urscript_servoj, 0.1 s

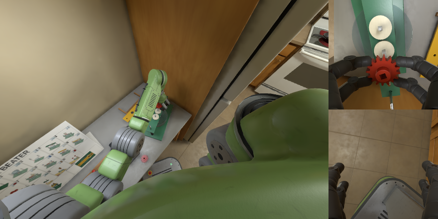R joints 0 -13 -13 19 133 26 83, -171 -260 566, -40 -25 -88, -64 76 8, 126, tips 18 -74 147, 18 74 147, -18 74 147, -18 -74 147. L joints -40 11 61 34 129 135 31, 471 -124 1031, 1 1 -100, 74 67 1, 33, tips 19 25 129, 18 -24 129, -18 -25 130, -18 24 129. Torso joints 831. Base. Head -20 60. Camera 94 -24 1661, 47 -17 -87, -34 -94 0
servoj([-0.0003, -0.2321, -0.2199, 0.3358, 2.3298, 0.4605, 1.4418]) # right
rq_move(0) # right
set_thumb([0.018, -0.074, 0.147]) # right
set_index([0.018, 0.074, 0.147]) # right
set_middle([-0.018, 0.074, 0.147]) # right
set_ring([-0.018, -0.074, 0.147]) # right
servoj([-0.6935, 0.1870, 1.0651, 0.5984, 2.2517, 2.3498, 0.5453]) # left
rq_move(189) # left
set_thumb([0.019, 0.025, 0.129]) # left
set_index([0.018, -0.024, 0.129]) # left
set_middle([-0.018, -0.025, 0.130]) # left
set_ring([-0.018, 0.024, 0.129]) # left
set_torso([0.831])
set_base([0.000, 0.000, 0.0000])
set_head([-0.3483, 1.0482])

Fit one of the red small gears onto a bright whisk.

servoj([0.0005, -0.2326, -0.2200, 0.3366, 2.3285, 0.4609, 1.4421]) # right
servoj([-0.6856, 0.1438, 1.0878, 0.6230, 2.2573, 2.3536, 0.5370]) # left
rq_move(219) # left
set_thumb([0.019, 0.014, 0.124]) # left
set_index([0.018, -0.009, 0.123]) # left
set_middle([-0.018, -0.008, 0.123]) # left
set_ring([-0.018, 0.008, 0.122]) # left
set_base([0.000, 0.000, 0.0001])
